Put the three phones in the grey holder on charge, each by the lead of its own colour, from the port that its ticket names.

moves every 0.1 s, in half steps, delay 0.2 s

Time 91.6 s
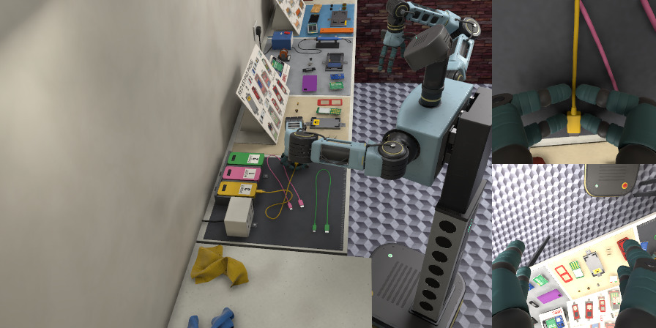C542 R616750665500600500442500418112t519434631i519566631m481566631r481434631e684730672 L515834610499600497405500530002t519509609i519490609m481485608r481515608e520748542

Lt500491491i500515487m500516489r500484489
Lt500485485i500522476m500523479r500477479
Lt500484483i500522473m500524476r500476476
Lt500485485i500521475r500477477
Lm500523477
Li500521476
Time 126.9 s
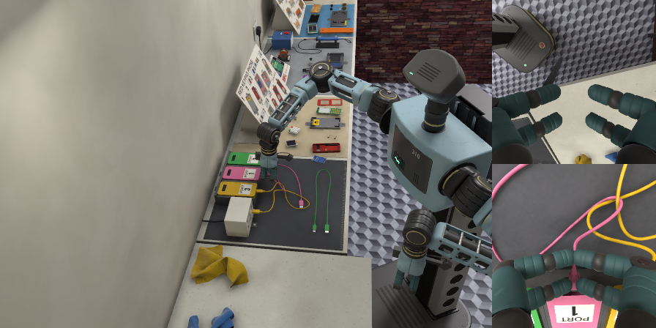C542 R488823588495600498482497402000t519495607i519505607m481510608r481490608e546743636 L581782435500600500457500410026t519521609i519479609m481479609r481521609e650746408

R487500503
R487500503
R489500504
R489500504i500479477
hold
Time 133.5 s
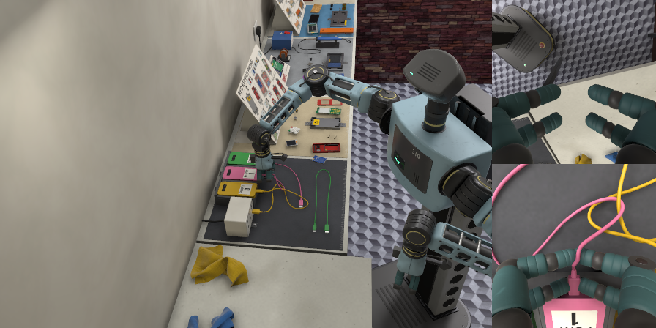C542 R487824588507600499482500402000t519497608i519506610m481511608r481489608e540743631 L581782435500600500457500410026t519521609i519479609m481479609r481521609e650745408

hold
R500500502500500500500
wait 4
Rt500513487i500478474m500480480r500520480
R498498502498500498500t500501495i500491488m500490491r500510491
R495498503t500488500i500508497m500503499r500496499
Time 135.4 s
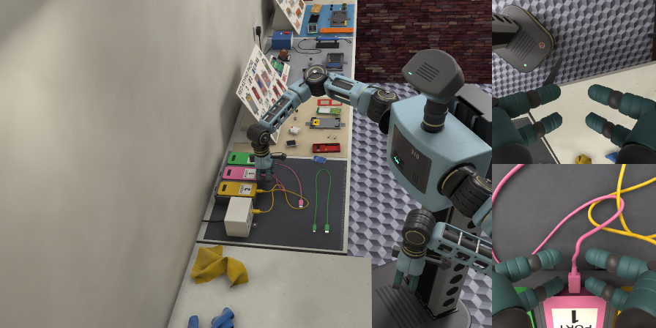C542 R486824588508600498482500402022t519481609i519519609m481520609r481481609e541743631 L581782435500600500457500410026t519521609i519479609m481479609r481521609e650746408

R516456491
R534448472500498500500
R553444450500494500500
R564450436502478502500
R567464432501456504500
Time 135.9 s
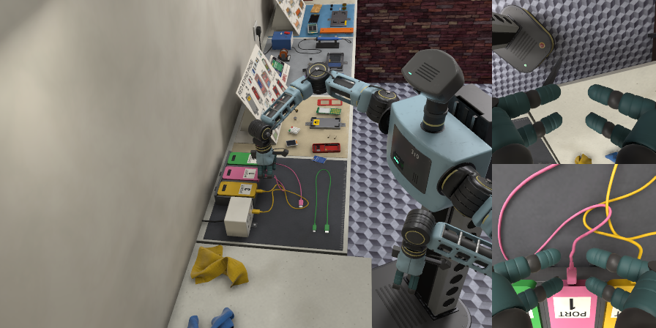C542 R489817586507600498483500402024t519480609i519520609m481521609r481480609e542742633 L581782435500600500457500410026t519521609i519479609m481479609r481521609e650746408

R560478437501438506500
R552490445499426506500
R545496452498422508500e493494492
R540500457496420507500e495490493
R537502461496420509500e497492495
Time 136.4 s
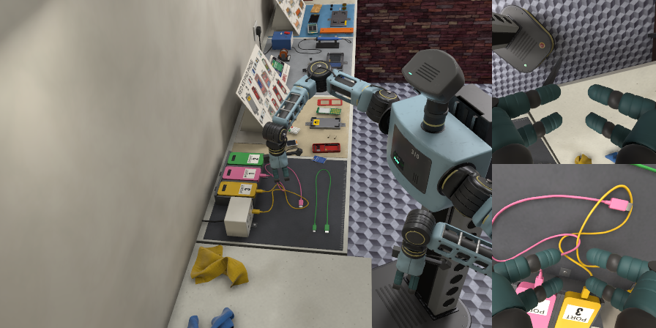C542 R500811574504600501515500401024t519480609i519520609m481521609r481480609e543740634 L581782435500600500457500410026t519521609i519479609m481479609r481521609e650746408

R534504462494420507500
R534506464494420507500
R532510466492420507500
R532512466492420507500
R531514468492420507500
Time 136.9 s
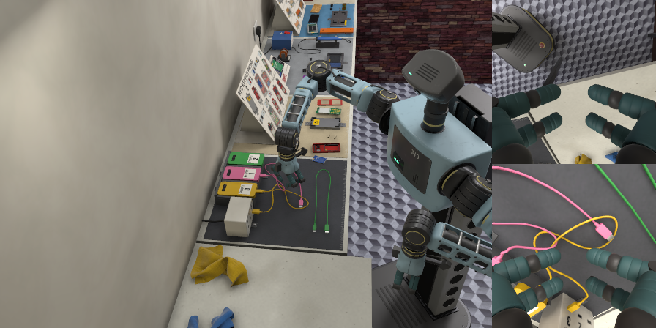C542 R507812566498600499564500423024t519480609i519520609m481521609r481480609e543739633 L581782435500600500457500410026t519521609i519479609m481479609r481521609e650746408

R532518466491420504500
R532522464491420504500
R532532464491426502500
R532542462491436502500e483506482
R529550467494452501500
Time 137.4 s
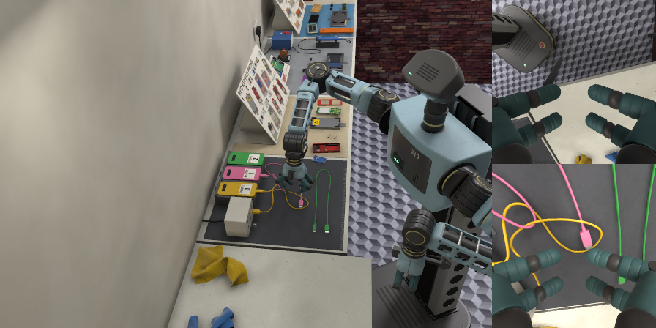C542 R512816559497600492594500466024t519480609i519520609m481521609r481480609e542741632 L581782435500600500457500410026t519521609i519479609m481479609r481521609e650746408

R523554476
R515544487
R509528494
hold
hold
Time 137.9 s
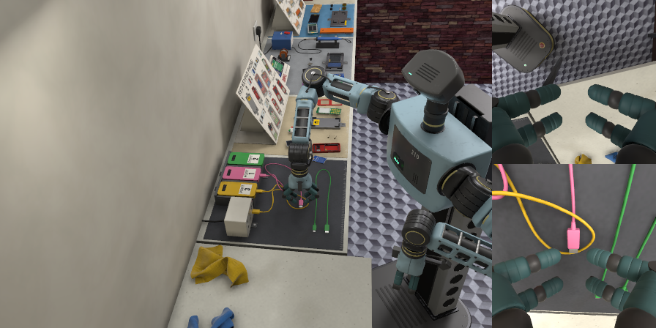C542 R517825554499599488600500492024t519480609i519520609m481521609r481480609e538743629 L581782435500600500457500410026t519521609i519479609m481479609r481521609e650746408

hold
hold
R498514500t500501500i500499500m500499500r500501500
R495528497500502500500t500502498i500496498m500496498r500503498
R495538497t500501500i500499500m500499500r500501500
R496538499
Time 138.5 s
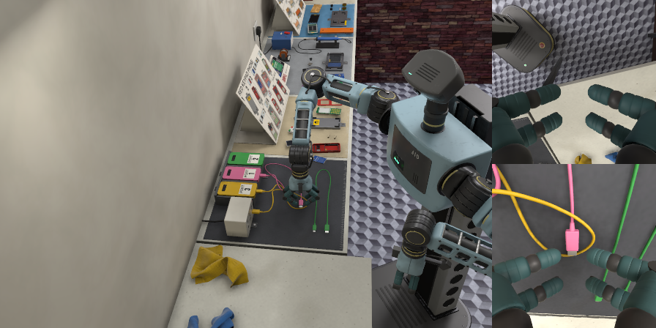C542 R517827553499599488600500492023t519480609i519520609m481520609r481480609e538743628 L581782435500600500457500410026t519521609i519479609m481479609r481521609e650746408

R498534500500502502500
R500526500t500505500i500495500m500495500r500504500
R502518500t500505500i500495500m500495500r500505500
Rt500505500i500495500m500495500
R502506502498500500500t500504500i500496500m500495500r500505500
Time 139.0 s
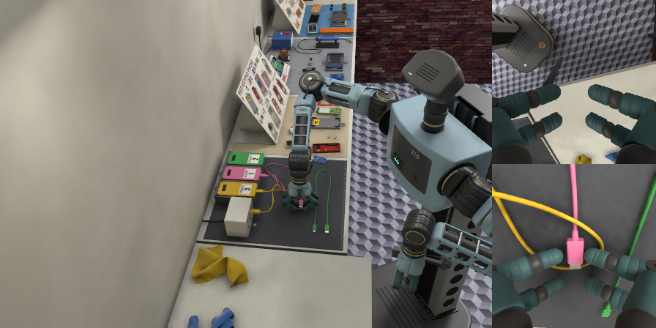C542 R516833553499599488600500490017t519483609i519517609m481517609r481483609e536746626 L581782435500600500457500410026t519521609i519479609m481479609r481521609e650746408

Rt500499500i500501500m500495500r500505500
Rm500495500
Rt500498501i500501501m500495501r500505501
Rm500495500r500505500
Ri500501502m500495500r500505500
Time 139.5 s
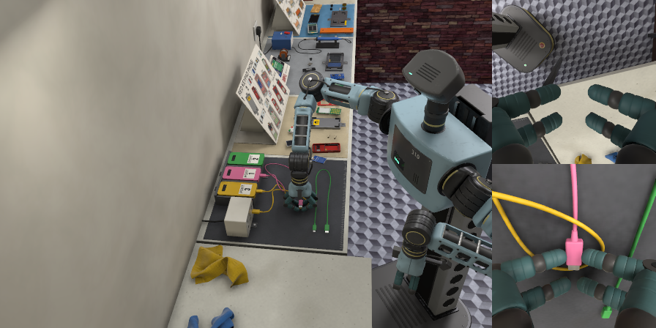C542 R516834553499599488600500490013t519486607i519515607m481510609r481489609e536746625 L581782435500600500457500410026t519521609i519479609m481479609r481521609e650746408

Rt500499501i500501501m500499499r500500499
Rt500503499i500496498m500495496r500504496
Rt500506497i500491495m500491492r500509492
Rt500508495i500487492m500488489r500512490
hold
Rm500489491r500511491
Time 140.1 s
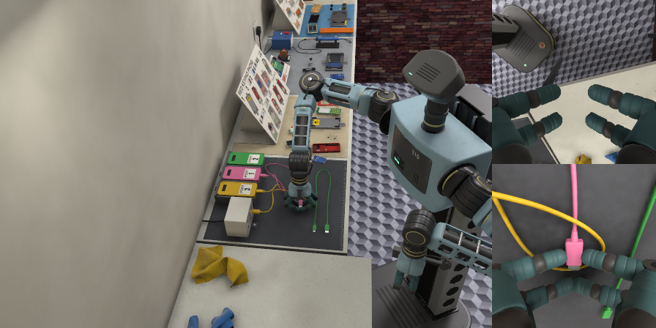C542 R516834553499599488600500490012t519486607i519514607m481506608r481493608e536746625 L581782435500600500457500410026t519521609i519479609m481479609r481521609e650746408

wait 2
R502494500
R502486498
R500482490500502500500
R496480479
R492486461500506500500
R487492444500508500500e468492448
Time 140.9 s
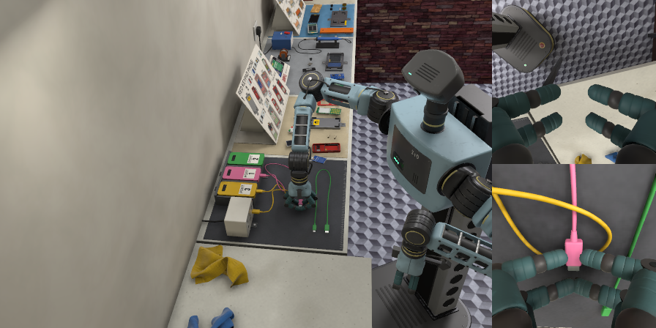C542 R516833553499599488600500490010t519487607i519513607m481505607r481494607e536746626 L581782435500600500457500410026t519521609i519479609m481479609r481521609e650746408

R486498432500510500500e462494435
R483502423500510500500t500507497i500490494r500511492e462500429
R483504423500510500500e465502423
R484506427498510500500t500507496m500488491
R488508440498508502500t500507495i500489492r500512491
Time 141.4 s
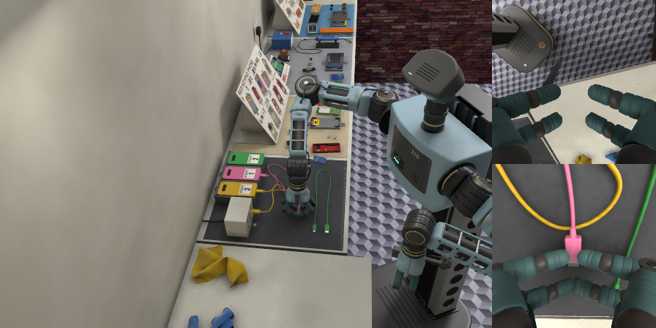C542 R513831542498599488599500485006t519488606i519511606m481505607r481495607e530745616 L581782435500600500457500410026t519521609i519479609m481479609r481521609e650746408

R491510453
R496510471
R497510483t500505497i500491494m500490493r500510493
R498510491500502500500t500502499i500497498m500497498r500503498
Rt500499501i500501501m500501500r500499500
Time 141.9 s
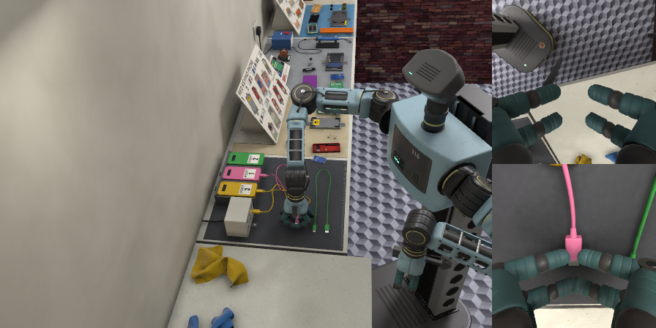C542 R511832531498599488598500480006t519489607i519511607m481505608r481495608e526745605 L581782435500600500457500410026t519521609i519479609m481479609r481521609e650745408

Rt500497501i500504501m500503500r500497500
Rt500494501i500506501m500505499r500495499
Rt500489502i500511503m500513500r500488500
R502502502t500489502i500511503
Rt500496502i500506502
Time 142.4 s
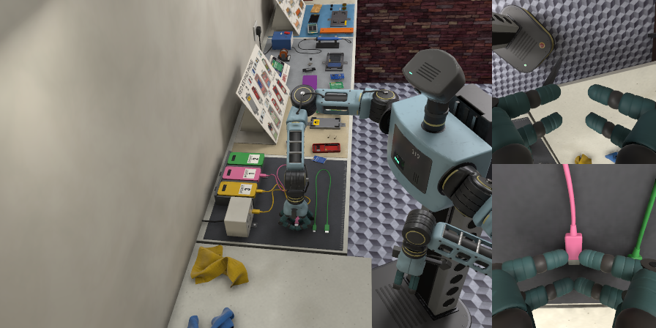C542 R510833530498599489598500480011t519486607i519513606m481508608r481491608e526746604 L581782435500600500457500410026t519521609i519479609m481479609r481521609e650745408

R503496505i500502501
R502490509t500502501i500499501r500498501
R505482515502500500500t500502499i500496499m500497499r500502499
R508478532517500497500t500501499i500498500m500501500r500499500
R511480547530500494500t500501500
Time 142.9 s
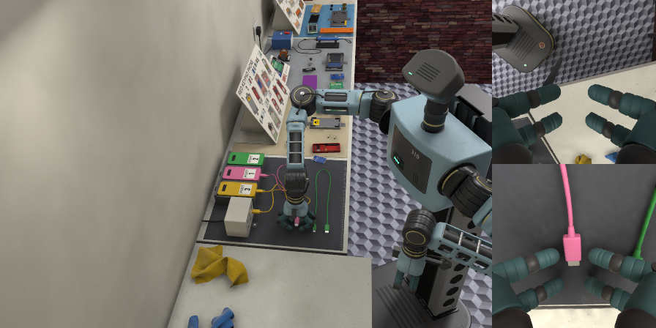C542 R510833530498599488598500480027t519478609i519522609m481519609r481481609e526746604 L581782435500600500457500410026t519521609i519479609m481479609r481521609e650746408

R514486552530500494500
R511492545
R510496533
hold
hold
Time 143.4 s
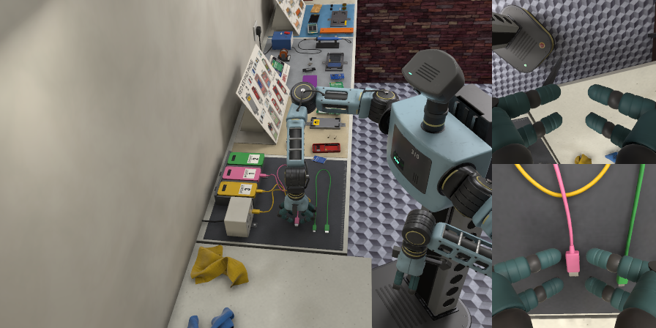C542 R512830537500600501598500480024t519480609i519520609m481520609r481480609e526743605 L581782435500600500457500410026t519521609i519479609m481479609r481521609e650746408

hold
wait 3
R499500504
hold
hold
hold
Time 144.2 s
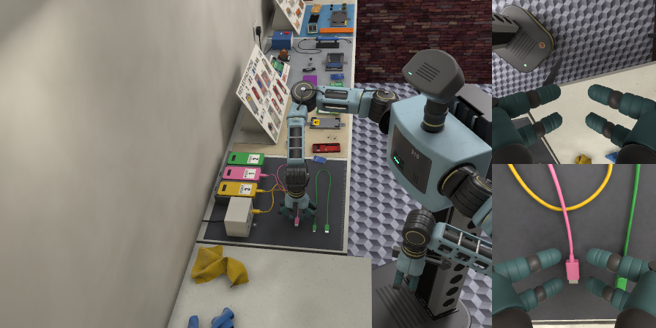C542 R513830540500600503598500480024t519480609i519520609m481520609r481480609e526743606 L581782435500600500457500410026t519521609i519479609m481479609r481521609e650746408

hold
R500504510500494500500t500501499i500498499m500498499r500502499
R501508516500490500500t500503498i500495498m500495498r500504498
R500516518500490500500t500501500i500499500m500498500r500501500
R501520515i500501501m500500501
R500524508
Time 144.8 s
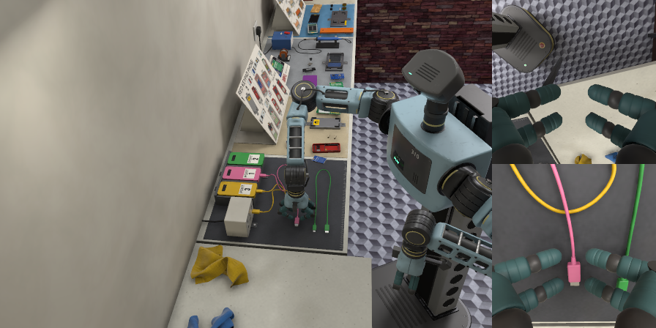C542 R512830541500600503598500482021t519481608i519518608m481519608r481481608e527743607 L581782435500600500457500410026t519521609i519479609m481479609r481521609e650746408

R501524504t500504501i500496501m500496501r500504501
R502518502t500505500
Rt500505500i500495500m500495500
Rt500505500i500495500m500496501r500504501
Rt500505500i500495500m500501501r500499501
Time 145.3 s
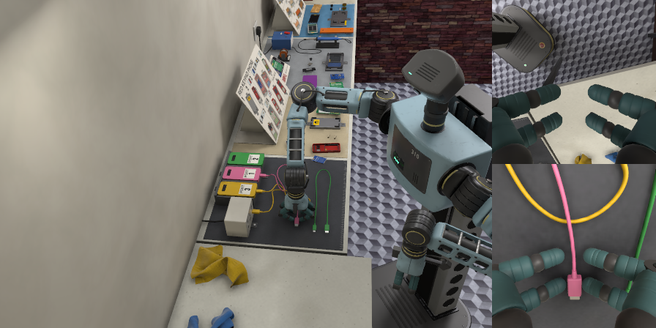C542 R512834542500600503599500485015t519484609i519516609m481515608r481484608e527745607 L581782435500600500457500410026t519521609i519479609m481479609r481521609e650745408

Rt500505500i500495500
Rt500505500i500495500
Rt500505500i500495500
Rt500505500i500495500
Rt500505500i500495500
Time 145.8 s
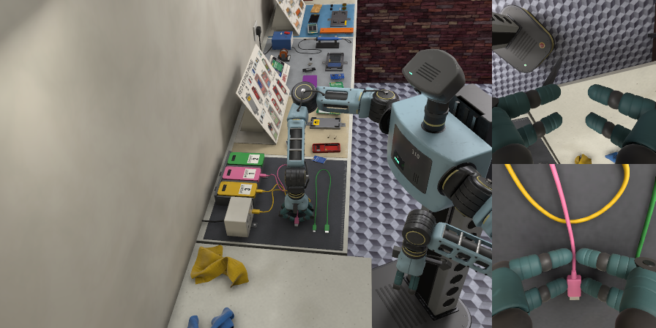C542 R512834542500600503599500485001t519492609i519509609m481515608r481485608e527745607 L581782435500600500457500410026t519521609i519479609m481479609r481521609e650745408

Rt500501500i500499500r500500501
Rt500507494i500489492m500489494r500511494
Rt500513487i500480481m500480484r500520484
Rt500516482i500476472m500476476r500524476
Ri500478474m500478477r500523477
Rt500515485i500479475m500478478r500522478
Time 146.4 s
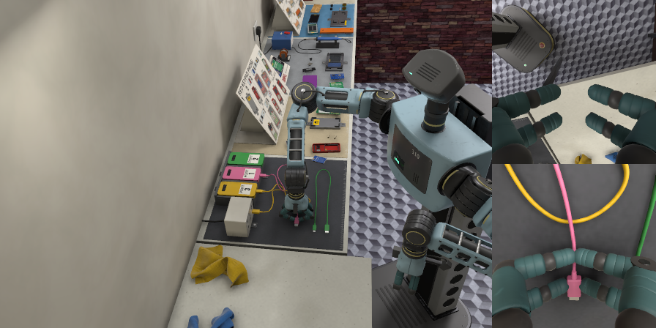C542 R512834542500600503599500485000t519495608i519506608m481513607r481487607e527745607 L581782435500600500457500410026t519521609i519479609m481479609r481521609e650745408

Rm500478479
hold
Ri500479476
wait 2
R498484498
R493464492500502498500
R482444478500516500500
R472436466500532500500e493474474
R466444456498552500500e491480465
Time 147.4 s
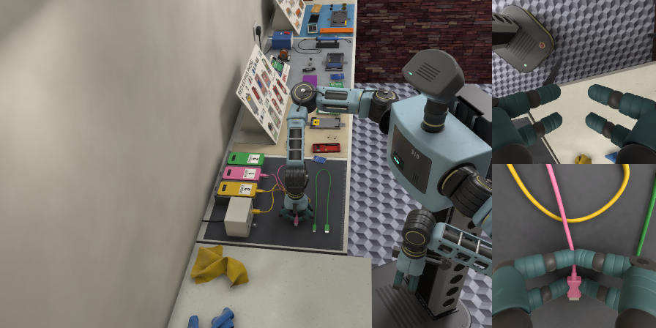C542 R512833542500600503599500484000t519496607i519505607m481512607r481487607e527745607 L581782435500600500457500410026t519521609i519479609m481479609r481521609e650746408

R462458455498568502500e490484459
R462472457498576502500e491490457
R465480462498580502500
R466486466497580504500
R468492469495580503500
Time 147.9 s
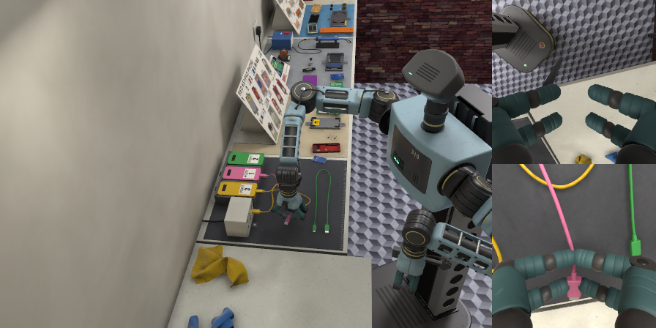C542 R505823534501600502588500453000t519496607i519505607m481512607r481487607e525741601 L581782435500600500457500410026t519521609i519479609m481479609r481521609e650746408

R467498471495580503500
R467500473497582504500
R466504475497582504500
R466506479499582504500
R463510480499580504500
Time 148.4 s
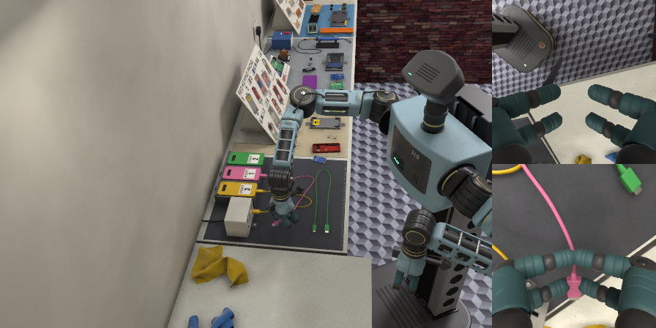C542 R499822528500600500552500414000t519496607i519505607m481512607r481487607e524741595 L581782435500600500457500410026t519521609i519479609m481479609r481521609e650746408

R461512482499578504500
R456516485499572504500
R451520488499562504500
R448520495499544504500
R449516502
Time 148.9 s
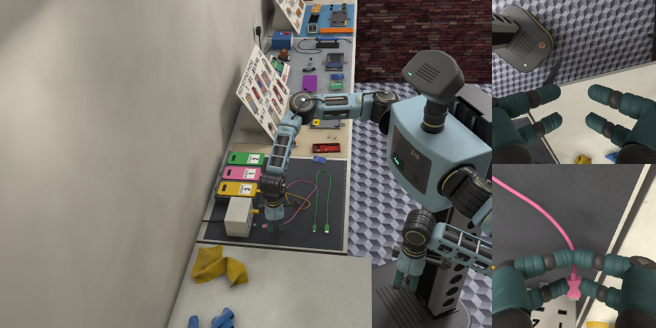C542 R491824523499600500501500400000t519496607i519505607m481512607r481487607e523743588 L581782435500600500457500410026t519521609i519479609m481479609r481521609e650746408

R462510504
hold
hold
hold
hold
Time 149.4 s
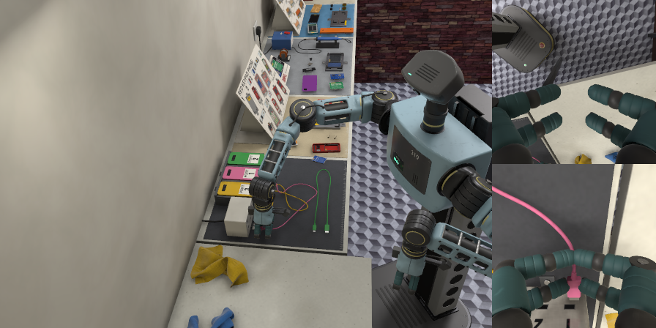C542 R482827523498600501482500402000t519496607i519505607m481512607r481487607e523747583 L581782435500600500457500410026t519521609i519479609m481479609r481521609e650746408

hold
R501500504
R498500508
R497500514500498500500
R495500513
R493500513
R490500508
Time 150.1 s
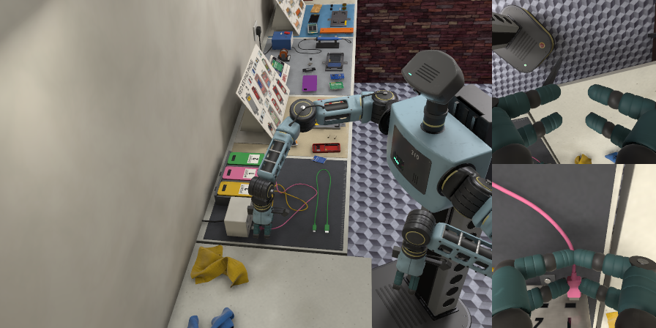C542 R482827524497600501482500402000t519496607i519505607m481512607r481487607e523747584 L581782435500600500457500410026t519521609i519479609m481479609r481521609e650746408

R487500505
R487500505
R485498505
R487498505
R485498505
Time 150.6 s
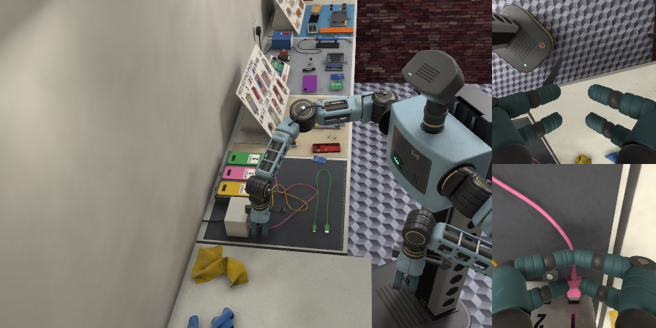C542 R479827525497600501483500401000t519496607i519505607m481512607r481487607e523747583 L581782435500600500457500410026t519521609i519479609m481479609r481521609e650746408

R483500505
R478500506
R478500508
R476500507
R480500506
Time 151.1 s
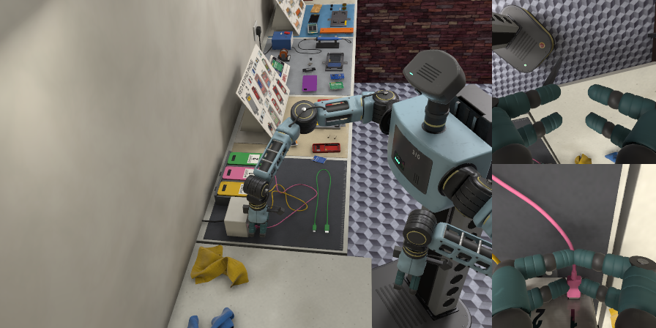C542 R478827525497600501483500401000t519496607i519505607m481512607r481487607e523748582 L581782435499600500457500410026t519521609i519479609m481479609r481521609e650746408

R500500502
R500502502
hold
hold
hold
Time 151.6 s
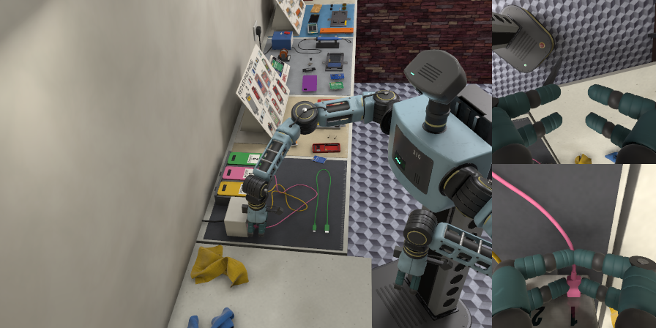C542 R477827525496600501483500401000t519496607i519505607m481512607r481487607e523748582 L582782435499600500457500410026t519521609i519479609m481479609r481521609e650746408

hold
R500500502500500500500
hold
hold
hold
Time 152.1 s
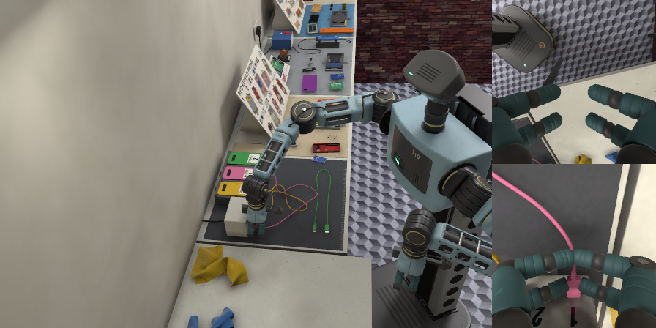C542 R477827525497600501483500402000t519496607i519505607m481512607r481487607e523748582 L581782435500600500457500410026t519521609i519479609m481479609r481521609e650746408

hold
Rt500510490i500484483m500482484r500518484
Rt500499498i500497495m500493495r500508495
Rt500489501i500510501m500503501r500497501
Rt500487502i500513502m500505502r500496502
Rt500488502i500513502m500505502r500496502
R500502502t500494501i500507501m500504502r500497502
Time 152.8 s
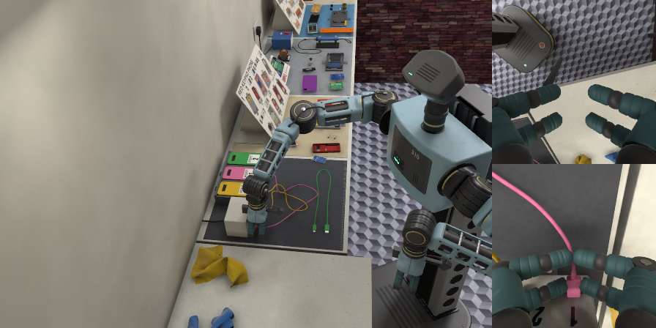C542 R477827525496600501483500402003t519490607i519509607m481514607r481485607e523748582 L581782435500600500457500410026t519521609i519479609m481479609r481521609e650746408

Rt500499500i500502500m500501501
R502498502t500502500r500500501
R504494503i500499500r500501500
R505490503t500499500i500502500m500502500r500498499
R514476503t500498500
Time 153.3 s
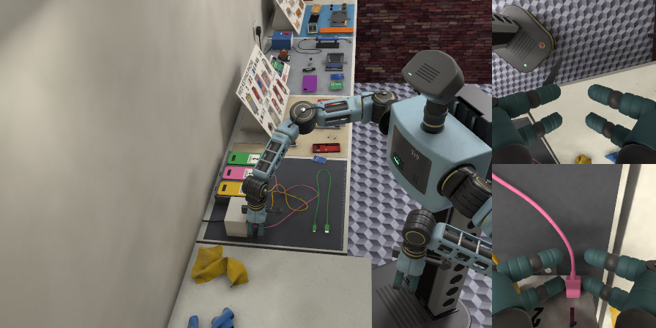C542 R476828525497600501483500401019t519482609i519518609m481517609r481482610e523748582 L581782435500600500457500410026t519521609i519479609m481479609r481521609e650746408

R524462503r500498500
R548446506
R575438512500498498500
R597440516500480498500
R608450520500458500500
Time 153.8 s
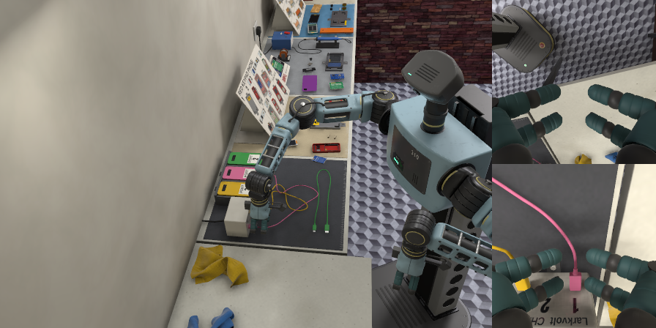C542 R481822526496600501483500401023t519481609i519520609m481519609r481480609e523745585 L581782435500600500457500410026t519521609i519479609m481479609r481521609e650746408

R602466519500440500500
R592478519500428500500
R578488516500422498500
R570496515500420498500
R563500513500420498500
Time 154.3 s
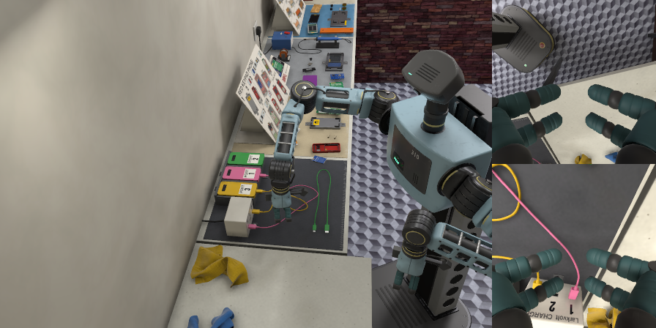C542 R499814528495600499514500401023t519481609i519520609m481520609r481480609e525738598 L581782435500600500457500410026t519521609i519479609m481479609r481521609e650746408

R559502512500420500500e507496526
R557504512500420500500e506494520
R554506513500420500500
R554508513500420500500
R554512513500420500500
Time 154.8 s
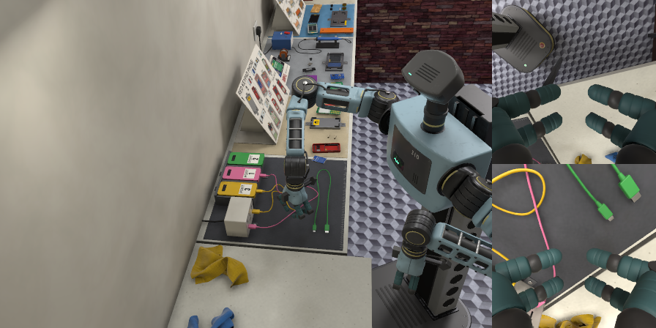C542 R511814531496600497562500422023t519481609i519520609m481520609r481480609e526737604 L581782435500600500457500410026t519521609i519479609m481479609r481521609e650746408

R556516514500420500500
R557522512500422500500
R559532512498430498500
R557544512498442500500
R547550510498460500500
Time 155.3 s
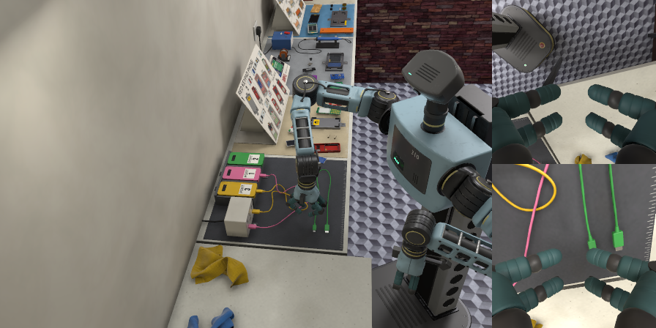C542 R521817533498600496593501464023t519481609i519520609m481520609r481480609e527738607 L581782435500600500457500410026t519521609i519479609m481479609r481521609e650746408

R533552509500478500500
R519538506
hold
hold
hold
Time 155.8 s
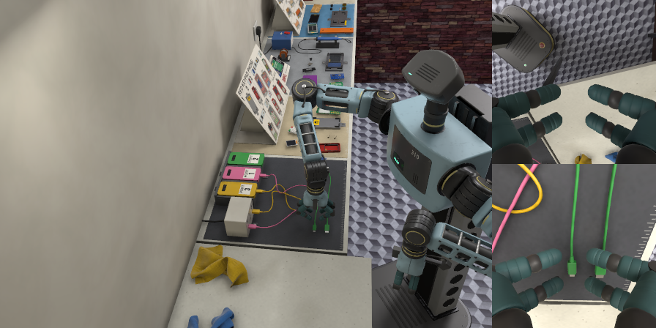C542 R529826534499600495599500486023t519481609i519520609m481520609r481480609e527742608 L581782435500600500457500410026t519521609i519479609m481479609r481521609e650746408

hold
R496516497
R493530494500502500500t500502499i500496498m500496498r500504498e493508482
R491540494t500501500i500499500m500499500r500501500
R495542497t500503498i500495497m500495497r500505497
R498538500t500500501i500501501m500500501r500500501
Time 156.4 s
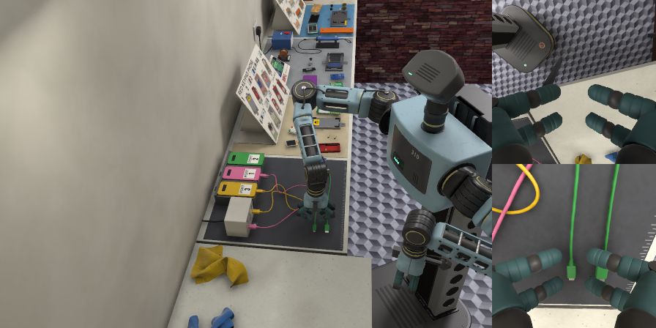C542 R528827534499600495599500486023t519481609i519520609m481519609r481480609e527743607 L581782435500600500457500410026t519521609i519479609m481479609r481521609e650746408

R500530502t500503499i500495498m500495498r500505498
R500518502t500503501i500497501m500497501r500503501
R502510502t500504501i500496501m500496501r500504501
Ri500497502m500497501r500504501
Rt500503502i500497502m500501501r500500501
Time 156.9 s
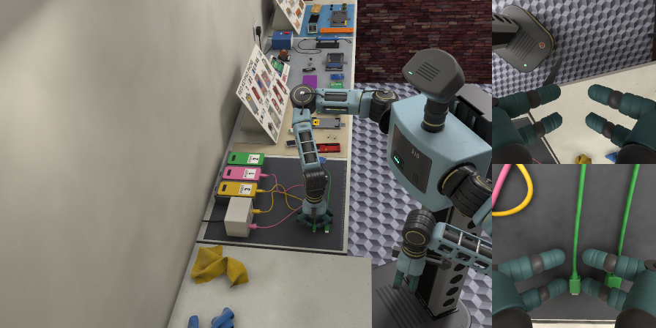C542 R527834533499600495599500485016t519484607i519516607m481515608r481485608e526745604 L581782435500600500457500410026t519521609i519479609m481479609r481521609e650745408

Rt500503502i500497502r500499500
Rt500503502i500497502
Rt500503501i500497501
Rt500503501i500497501
Rt500503502i500502502
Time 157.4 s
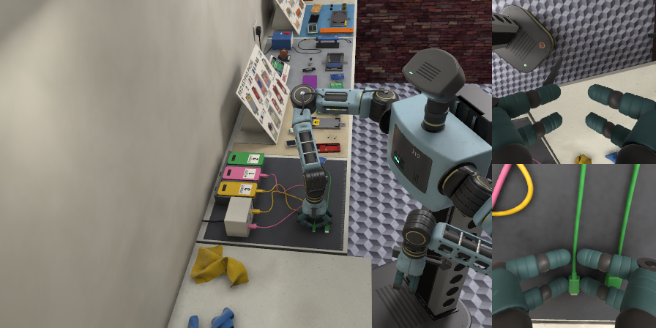C542 R527834533499600496599500485004t519490608i519510607m481514609r481486609e526745604 L581782435500600500457500410026t519521609i519479609m481479609r481521609e650745408

Rt500503502
Rt500503502
Rt500503502
hold
Rt500505496i500491494m500489493r500511493
